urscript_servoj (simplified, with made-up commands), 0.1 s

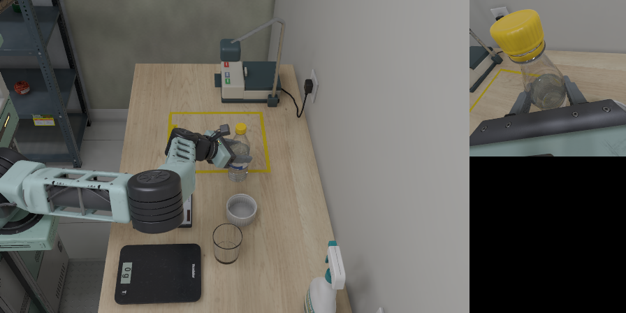R joints 25 74 66 119 23 -56 106, 782 135 133, 78 36 -51, 42 -91 0, 57. Torso joints 797. Camera 661 -760 1107, 7 67 -74, 100 -6 5
servoj([0.4295, 1.2878, 1.1486, 2.0854, 0.3990, -0.9844, 1.8462])
rq_move(122)
set_torso([0.797])

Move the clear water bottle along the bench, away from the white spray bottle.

servoj([0.4103, 1.3308, 1.1259, 2.0782, 0.3567, -1.0059, 1.8563])
rq_move(130)
